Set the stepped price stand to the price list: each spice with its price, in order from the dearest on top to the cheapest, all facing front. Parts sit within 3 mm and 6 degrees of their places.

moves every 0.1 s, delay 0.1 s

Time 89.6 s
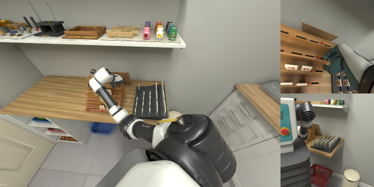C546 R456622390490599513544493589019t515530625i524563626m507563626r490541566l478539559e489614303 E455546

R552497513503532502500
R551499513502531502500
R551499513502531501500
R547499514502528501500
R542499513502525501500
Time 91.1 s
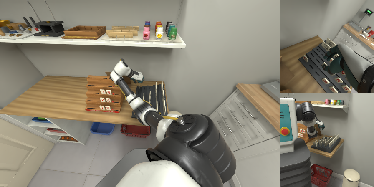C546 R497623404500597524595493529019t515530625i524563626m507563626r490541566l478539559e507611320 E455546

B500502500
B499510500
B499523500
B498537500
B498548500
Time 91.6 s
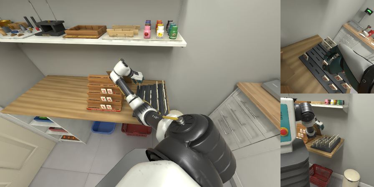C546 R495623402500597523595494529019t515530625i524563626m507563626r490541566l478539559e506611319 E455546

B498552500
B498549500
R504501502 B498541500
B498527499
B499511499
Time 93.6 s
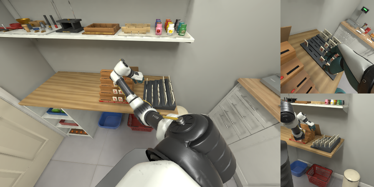C546 R497623403500597524595493529019t515530625i524563626m507563626r490541566l478539559e507611320 E455546

hold
R503501499
R506504500500502500500
R511509501500505500500
R515514502501508501500
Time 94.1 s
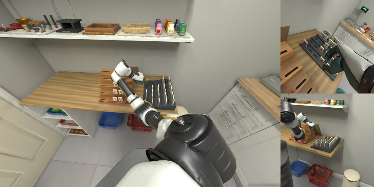C546 R498624404500597524596493528019t515530625i524563626m507563626r490541566l478539559e508611320 E455546

R522521504501511501500
R527526507501514501500
R529530508501515500500
R527530508502516500500
R522527506502515501500
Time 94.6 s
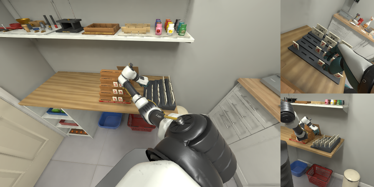C546 R510637407504597524600494507019t515530625i524563626m507563626r490541566l478539559e514611322 E455546

R516521503502512501500
R509514501501507500500
R504509499500504500500
hold
hold
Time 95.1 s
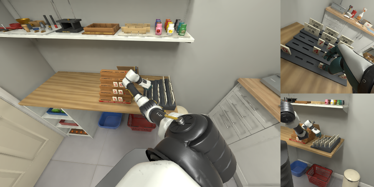C546 R516647409507597525599495491019t515530625i524563626m507563626r490541566l478539559e515609324 E455546

R499498499
hold
hold
R500505498
R500512498501500500500t500507500i500494500m499494500
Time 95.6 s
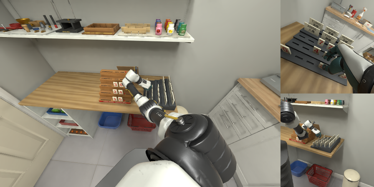C546 R516647409507597525599495491019t515530625i524563626m507563626r490541566l478539559e514609324 E455546

R500518498
R500518499i500493500m500494500
R500514499t500506499i500493499m500494499
R500508499t500506500i500493500m500494500
R500503498t500501500i500497500m500494500
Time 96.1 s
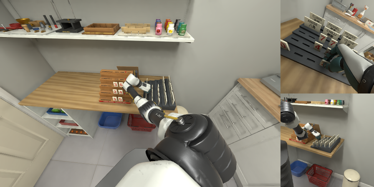C546 R516655410507596526599495491004t515537625i524555626m506556626r490541566l478539559e513610323 E455546

Rt501504499i499498499m500499499
Rt501509496i498496497m500497497r500500498l501500499
R500499499t502516494i499497497m499497497r500500497l501500497
R500495499t501514495i499496497
R500489498t501512496i499494497r500500497
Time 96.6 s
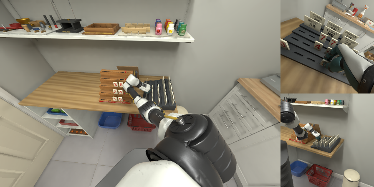C546 R516656410507596526599495491002t515539624i524555626m506555625r490541564l479539557e513610323 E455546

R500479498500498500500t501510496m500495497r500500497l500500498
R498472499500495500500
R495467501500490500500r500500497l500501498
R491465502500484500500
R485459504500478500500r500500497l500501498
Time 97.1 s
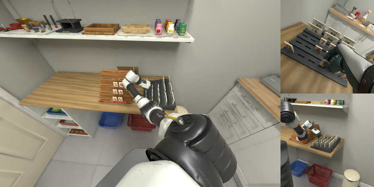C546 R514645410505596526600495501002t515538624i524555625m506555625r490540560l479540554e515611323 E455546

R478454506501473500500
R472452508501470500500
R468453509501468499500r499501498l500501498
R464456510500467499500
R461459511500467500500
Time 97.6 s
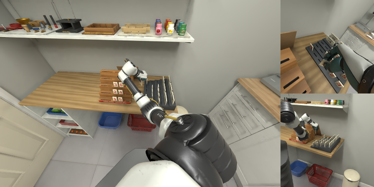C546 R501623414493596526588494547002t515538624i524555625m506555625r490541557l478541552e516611323 E455546

R457464511500467500500r500502499
R454468511500467500500
R450475510500466501500
R449482509500467501500
R450493507500469501500
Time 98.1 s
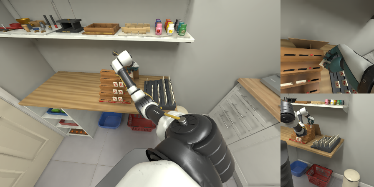C546 R478609420480596517548495587002t515538624i524555625m506555625r490543556l478542551e508604327 E455546

R455502505500472501500
R467513502500478500500
R479518501501484500500
R490518499501491501500
R497512499500496501500
